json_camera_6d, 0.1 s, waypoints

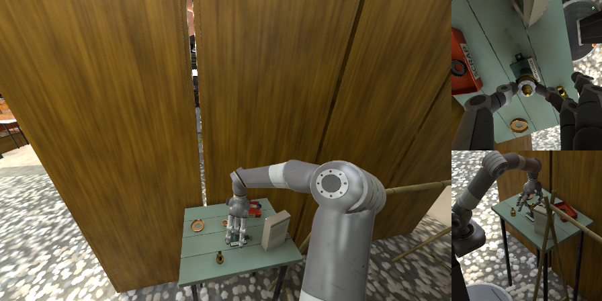R 64 381 769, -1 92 38, -25 37 -89, 32, tips 0 -29 176, 30 95 176, 0 27 178, -30 94 176. Base. Camera 776, 0 -91 -42
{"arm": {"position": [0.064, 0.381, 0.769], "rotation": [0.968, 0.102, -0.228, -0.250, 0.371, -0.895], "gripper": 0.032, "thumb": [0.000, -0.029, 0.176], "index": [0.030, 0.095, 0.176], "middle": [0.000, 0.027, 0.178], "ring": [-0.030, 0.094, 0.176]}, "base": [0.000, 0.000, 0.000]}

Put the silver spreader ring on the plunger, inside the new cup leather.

{"arm": {"position": [0.064, 0.378, 0.768], "rotation": [0.966, 0.111, -0.235, -0.260, 0.364, -0.895], "gripper": 0.039, "thumb": [0.000, -0.033, 0.176], "index": [0.030, 0.095, 0.176], "middle": [0.000, 0.031, 0.178], "ring": [-0.030, 0.094, 0.176]}, "base": [0.000, 0.000, 0.000]}
